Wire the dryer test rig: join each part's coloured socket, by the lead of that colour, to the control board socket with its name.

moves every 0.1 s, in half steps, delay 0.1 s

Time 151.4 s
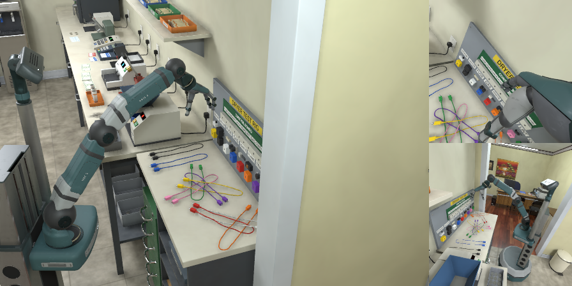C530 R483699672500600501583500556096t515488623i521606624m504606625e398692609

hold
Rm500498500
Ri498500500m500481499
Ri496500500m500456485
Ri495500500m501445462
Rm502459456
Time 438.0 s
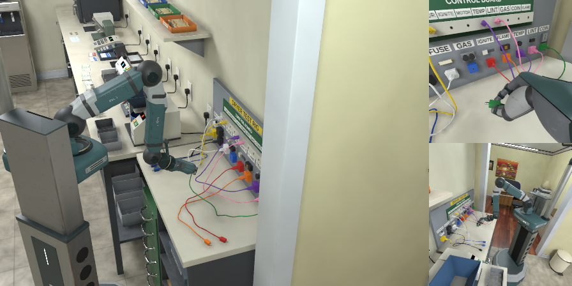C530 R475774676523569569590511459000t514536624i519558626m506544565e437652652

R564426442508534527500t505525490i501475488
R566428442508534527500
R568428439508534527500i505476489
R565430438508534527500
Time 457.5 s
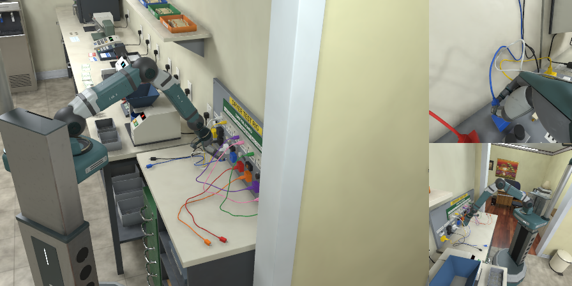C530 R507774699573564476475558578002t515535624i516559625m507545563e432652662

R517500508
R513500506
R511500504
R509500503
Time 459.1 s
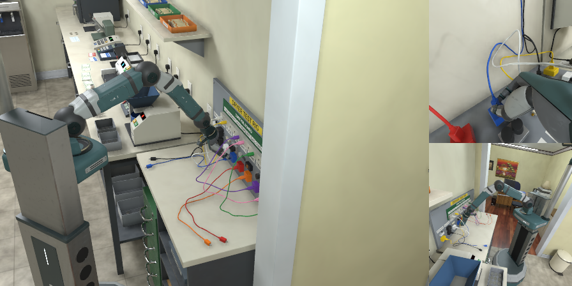C530 R513774701573564476473559576001t516536624i516559625m507545563e434657663

R516496502498498500500
R521496503498496500500t502528487
R523496505498496498500
R527494504498496498500
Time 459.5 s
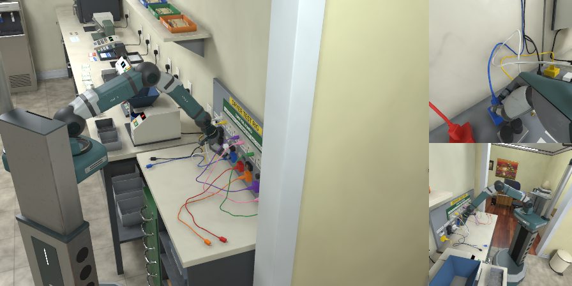C530 R513773702573564476471561574000t518537623i516559625m507545563e434658663

R527496504
R520498501500500500500
hold
R518496501
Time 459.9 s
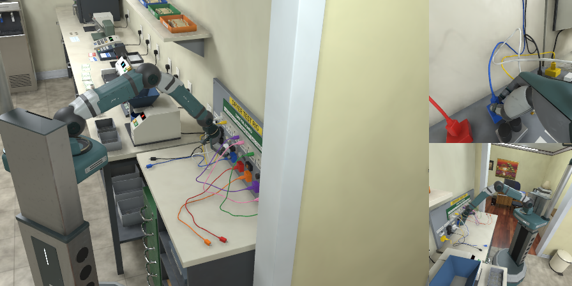C530 R515773702573564476469562572000t520537623i516559625m507545563e434659663

hold
hold
R510498500503504495500
R502500498507506495500
R500500498507506495500
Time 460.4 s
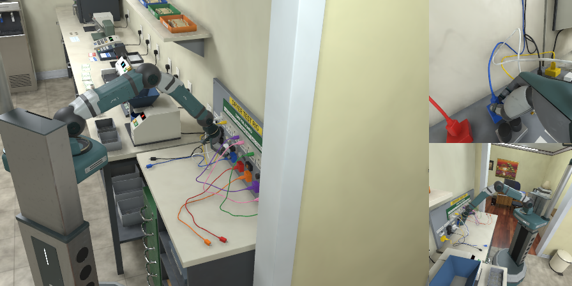C530 R515773702573564476470561573000t520537623i516559625m507545563e434658663

R498500498506504497500
R498500498
hold
Rt500522491i505475489
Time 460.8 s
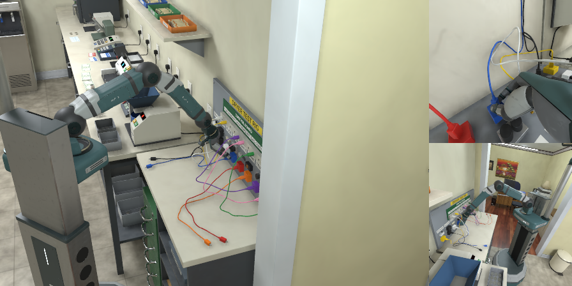C530 R514773702574563476474559576000t518537623i516559625m507545563e434657663

Rt499514495i503483494m500500499
Rt499512496i503485495
Rt499513496
Rt499513496m500500501
Rt499508497i501490496m500500502
Rt498499499i499499498m500497506
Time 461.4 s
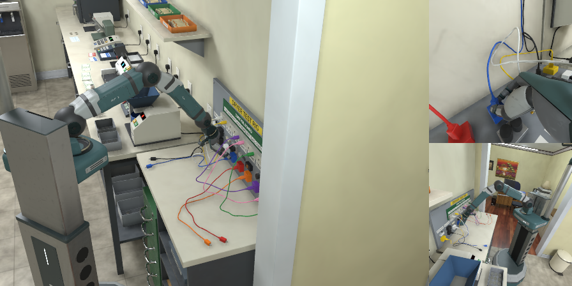C530 R514773702574563476474559576002t517536624i517559626m507545562e434657663

Rt498493500i499506500m499497508
Rt498492500i499506500m499499509
Ri500506501
Ri500502500m500501504
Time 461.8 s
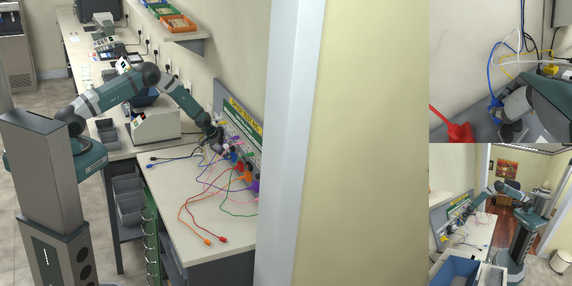C530 R514773702574563476474559576010t515529624i515565625m506543572e434657663

Rt500500501
R498498500
R484488500t500501500
R468476501500498500500
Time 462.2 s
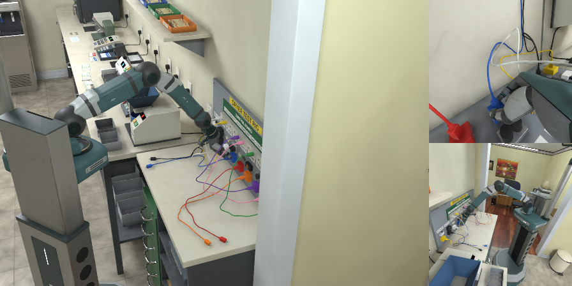C530 R513772702574563476474559576012t515528625i515566625m506543574e433655663

R446468488500496500500
R429464470
R419470447500500500500
R417478434500502500500
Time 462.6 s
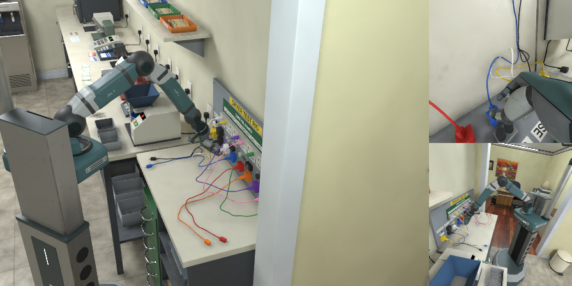C530 R501766698574563478473559576012t515528624i515566625m506543574e429646661

R411486432
R403488444
R394492457500496502500
R394494469501498504500
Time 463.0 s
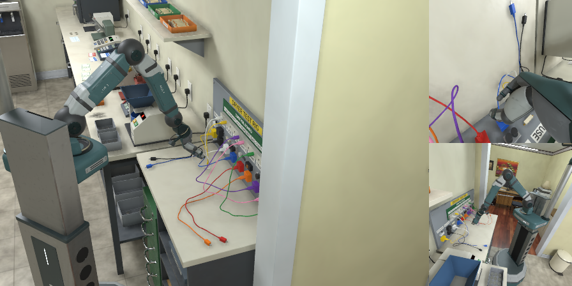C530 R481763685574563478473559576012t515528624i515566625m506543574e421633656

R417498488504514516500
R442502505506532527500
R466504515507542531500
R477504522506544529500
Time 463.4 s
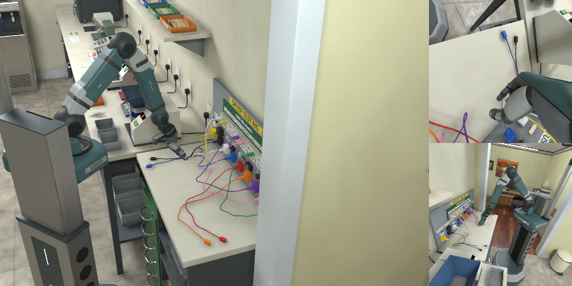C530 R463763684559575469478551583012t515528624i515566625m506543574e414627657

R481504521504546528500
R481504521502546528500
R483504521502546526500
R483504521500548524500
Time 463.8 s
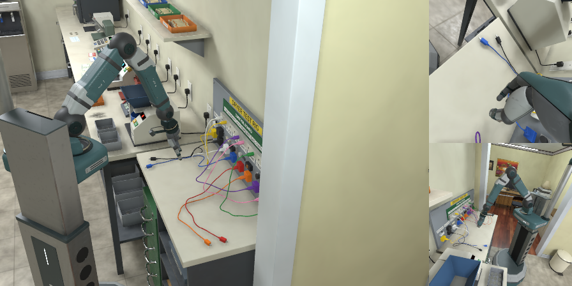C530 R458765687530585456498547588012t515528624i515566625m506543574e414628659

R483504521499548522500
R483504519497548521500
R483504519495548521500
R483504519495550519500
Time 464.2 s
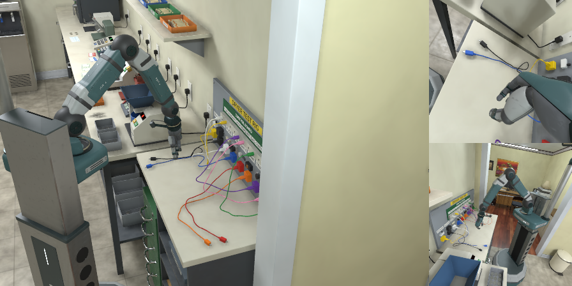C530 R454765690502586449519549585012t515528624i515566625m506543574e415630661

R482504517492550517500
R482504517490550516500
R482504515490550516500
R482504515488550514500
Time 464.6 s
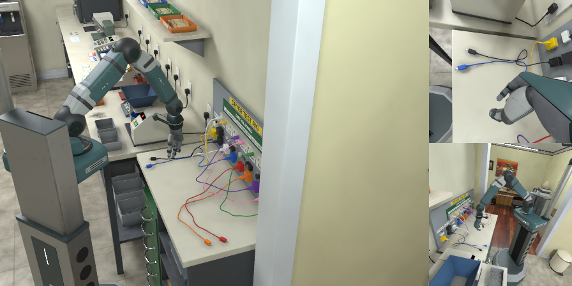C530 R449766694472581449541558570012t515528624i515566625m506543574e416634664

R480504515486550512500
R480504517486550512500
R480504515483550511500
R482504513483548509500
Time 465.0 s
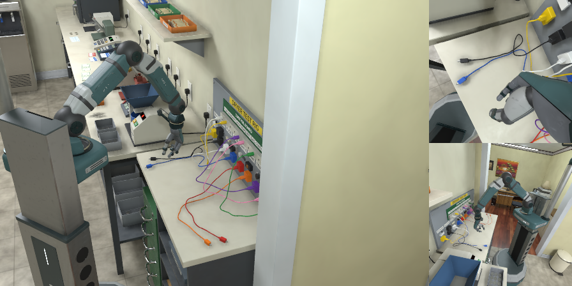C530 R443767698444571458558570541012t515528624i515566625m506543574e418639668

R482504513481548507500
R480504513479548507500
R478506513477548506500
R478508513476546504500
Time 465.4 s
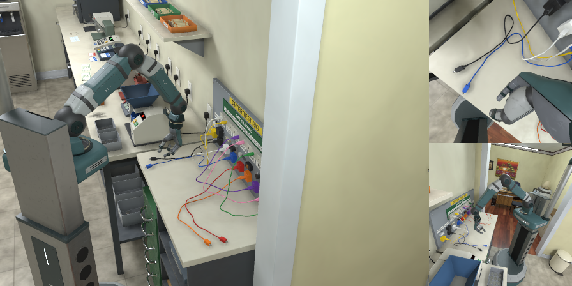C530 R438767702428563470564577508012t515528624i515566625m506543574e418643672

R480506513476546502500
R478508513474546500500
R478508513471546498500
R478510513471544496500
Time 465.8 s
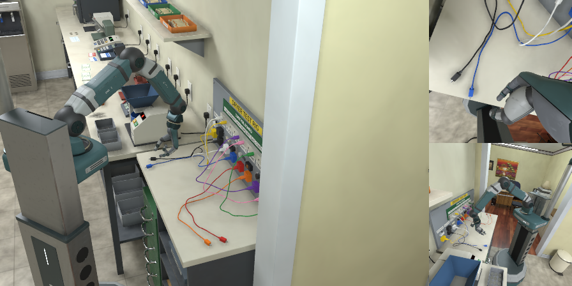C530 R434769705421558483561576476012t515528624i515566625m506543574e418647675

R478510513469542495500
R477512511467542495500
R478514513467540493500
R478514513466538491500
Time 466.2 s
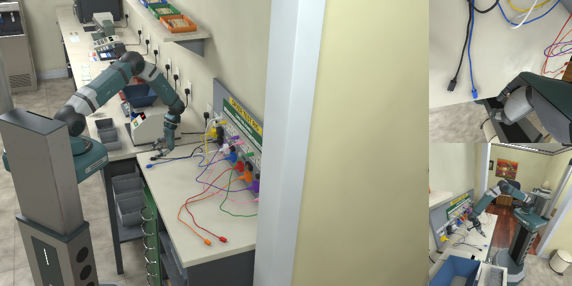C530 R428771708420560496549561438012t515528624i515566625m506543574e417654681

R479514511468534489500
R481514511470532488500
R483516511470528488500
R483520511472524488500
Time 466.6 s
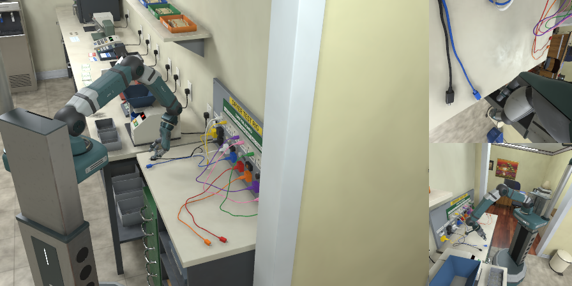C530 R425774711424565500537542417012t515528624i515566625m506543574e415659684

R485528508478520489500
R489536506482514491500
R494534503491508495500
R500526500
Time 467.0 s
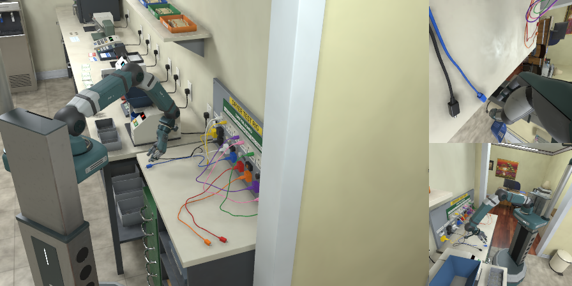C530 R422782713429571499528526408012t515528624i515566625m506543574e414669689

R502516500500500500500
R500508500
R500504500
hold
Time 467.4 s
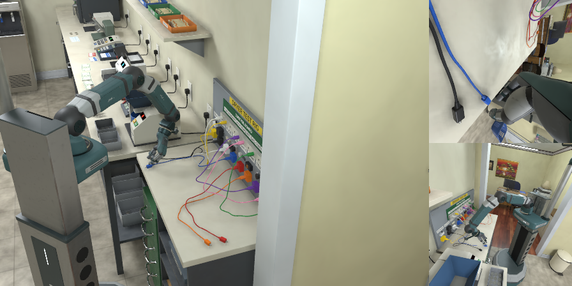C530 R422784713429571499528526407012t515528624i515566625m506543574e414671689

hold
hold
R500512502t500499500i500501500
R500522502
R500526500
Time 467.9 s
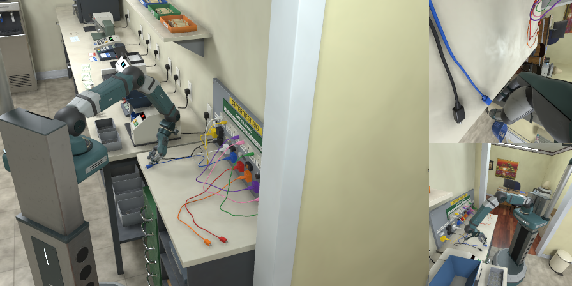C530 R422786713429571499528526408012t515528624i516566625m506543574e414673690

R502524500
R500520500
R500514500
R500508500
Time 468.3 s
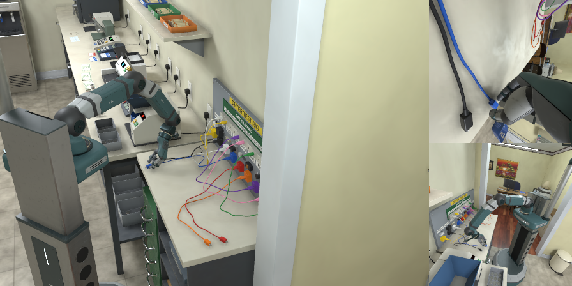C530 R422790713429571498528526408013t515527624i516567625m506543574e415677690

hold
hold
R500506500t500505500i500496500
R500508500
hold
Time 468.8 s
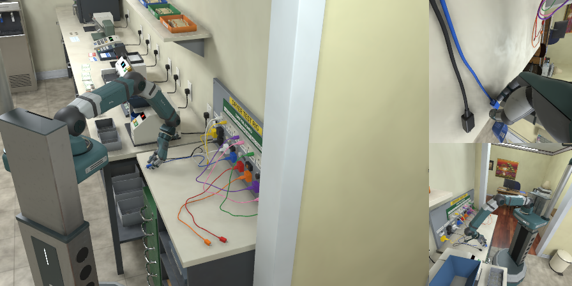C530 R422791713429571498528526407010t515529624i515565625m506543574e414678690

Rt500504500i501496500
Rt500504500i501496500
Rt500504500i501496500
Rt500500499i500499500
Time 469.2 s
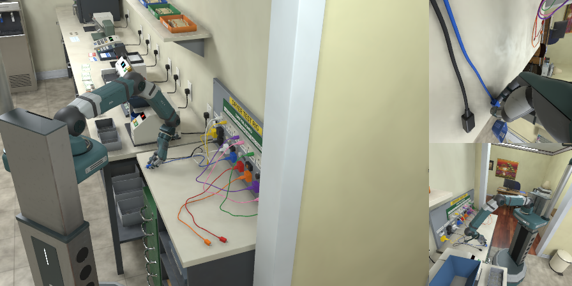C530 R422791713429571498528525407004t515534624i515562625m506543574e414678690

Rt501507498i502492498m500500498
R502508500498504498500t501513495i502486495m500500497
R500508502476522487500t501510497i502489497m500500497
R498506502454538475500t501508498i501493498m500500497
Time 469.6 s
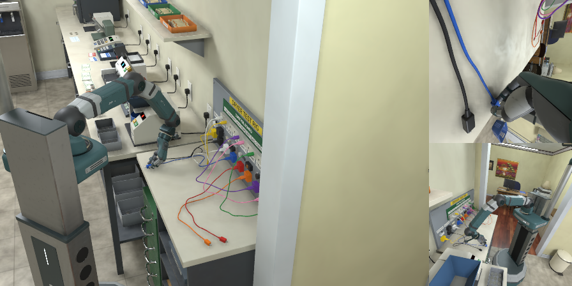C530 R422791713430571498527524407002t515535624i516560625m506543573e414678690

R496504501465536469500t502506499i501495499m500500497
R495502497489526467500t502504499i500497499m500500497
R495500495499522468500m500500497
R495500497500520472500t502503499i500498499m500500497
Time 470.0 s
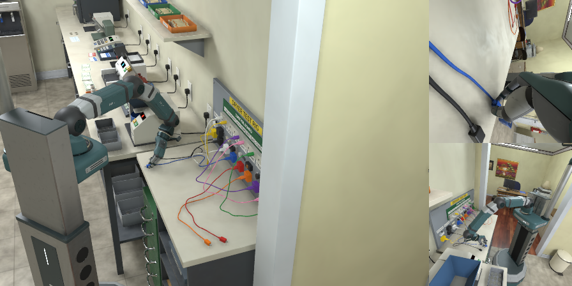C530 R422791713447585498504500400003t514534624i516560625m506544569e412678692

R500504500499504496500i500499500
R504506501499486522500t502503499i500499500m500501500
R506506501499480533500t502502500i500499500m500500502
R506508501499482533500i500499500
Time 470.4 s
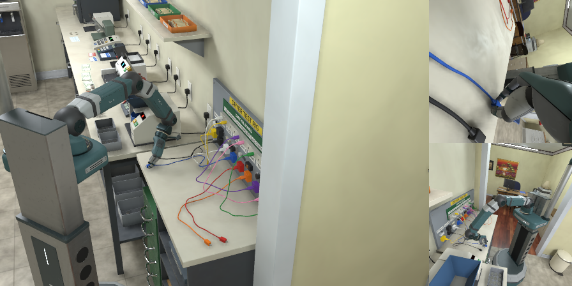C530 R422791713445583497505500400003t515534624i516560625m507544567e413683692

R504506499500486524500
R502506500498492516500m500500501
R500504500499496508500
Rm500500501
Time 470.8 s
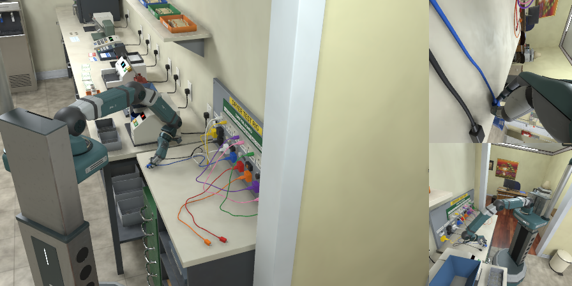C530 R422792713434574491513500401003t515534624i515561625m507544568e414690692

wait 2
Rt502508498i501493498
R498500498t503517494i503485494m500500499
R500486498502498502500t504525490i505476490m500500497
R503470495507496505500t503521492i504480492
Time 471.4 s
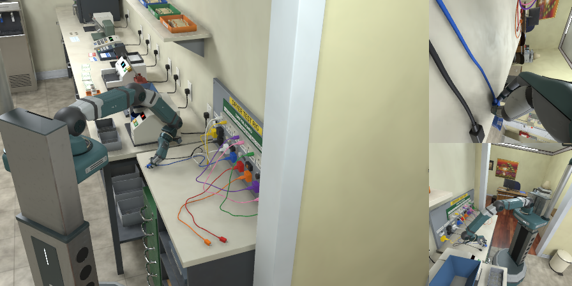C530 R422792713433574491514500401001t516536624i516560625m507544569e414690691

R508462485518492511500t501513496i502487496m500500497
R513466476527484516500t501510497i502491497m500500497
R516476471535480519500t501511496i500489496
R516484469537476521500t502514495i502486495m500501498
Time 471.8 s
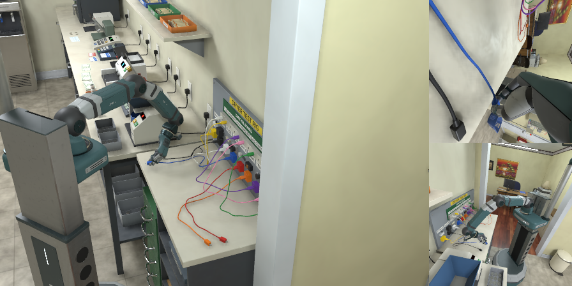C530 R423785710428569495520514403001t516536624i516560625m507544565e416679689

R515488467539474518500t502516494i503483494
R515492467539472516500t502518493i503481493
R516492469539470514500t502521491i503479491
R516492469538468512500t503523490i504477490
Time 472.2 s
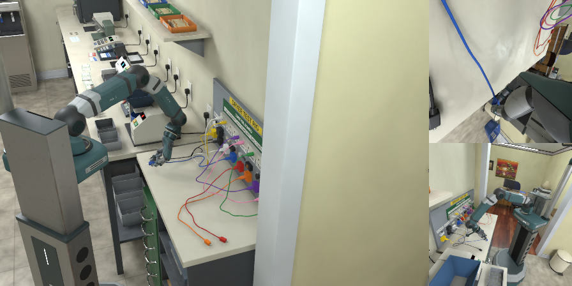C530 R427782702418558499535548419001t516536624i516560625m507545563e421665682

R516490471538466510500t502523490
R516490471536466509500
R516490471535464507500
R514490472535462505500
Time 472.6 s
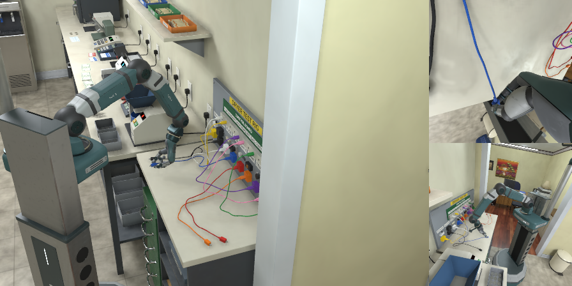C530 R431779696415552493547570446000t516537624i516560625m507545563e424657675

R514490472533460503500
R514490472531460503500
R516488471531458501500
R518486471528458498500
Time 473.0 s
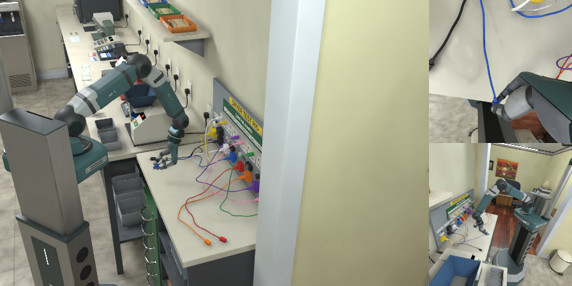C530 R434778690417553483555580476000t516537624i516560625m507545563e425651671

R520482473528458496500
R522478474526456496500
R526472474523454494500
R532470473523454492500t501519492i504479491m500501499
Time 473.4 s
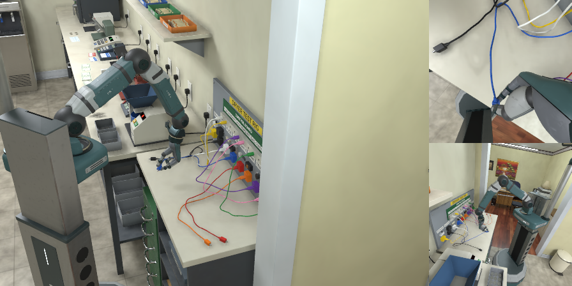C530 R439773682427560467559579516000t516537624i516560625m507545563e424642663

R534468473521454491500t500512496i502486495
R534466473519454489500t500508497i501490496
R533466475516454487500
R533468475514454488500
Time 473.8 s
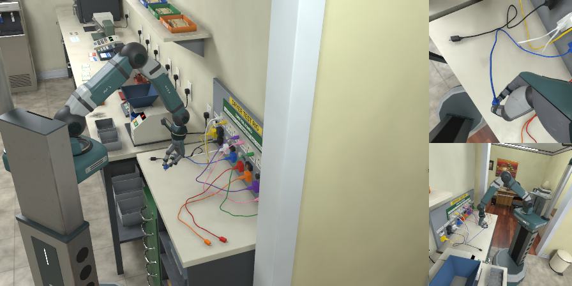C530 R446768676443570457555572543002t516536624i516560625m507546562e423636658

R532468473512452486500i502490497
R532468473512452484500
R530468473509452482500
R530468471508452483500
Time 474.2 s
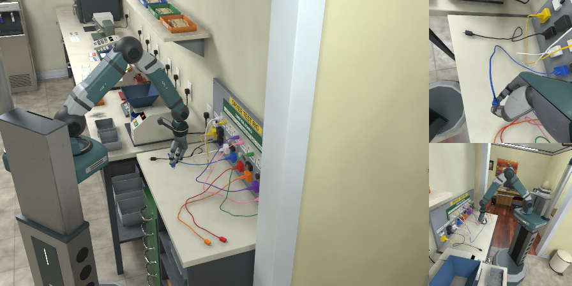C530 R454761670467580449542561567002t516536624i516560625m507546562e420629651

R530470471505452481500
R532470471503452481500
R532470469501452480500
R532470469499454478500
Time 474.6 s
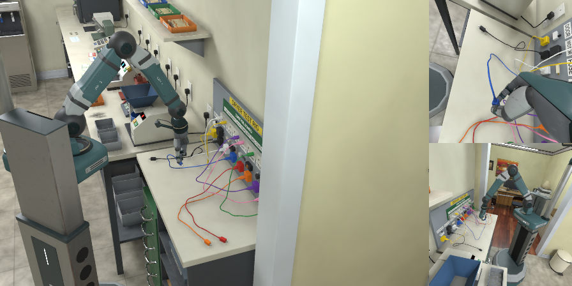C530 R462755664498584446523553582002t516536624i516560625m507546562e415622646

R532470469497454478500
R532470469494454477500
R531472467492456475500
R536470468490456475500
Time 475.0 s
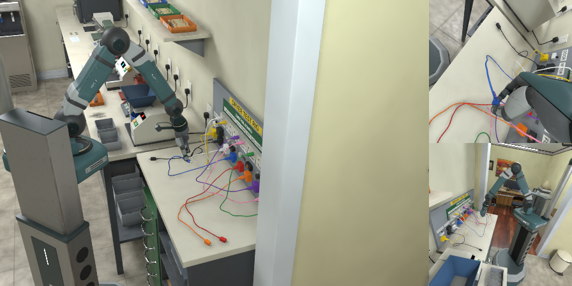C530 R471747657534580451500553585002t516536624i516560625m507546562e410616639

R548468471488458475500
R565464474486460476500
R582462484487466478500
R594460492487470480500
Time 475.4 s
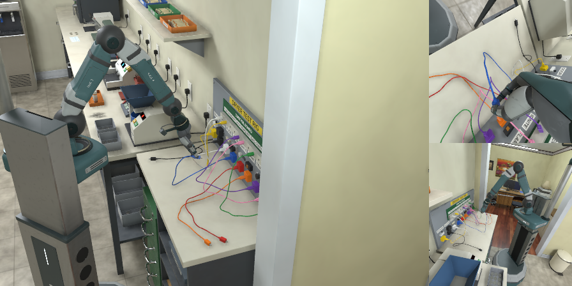C530 R483740652561567459485561578002t516536624i516560625m507546562e409615635

R600460495487474482500
R601462497487476482500
R595476500487478484500t501511497i501488496
R585494503490482487500t501513496i502485495
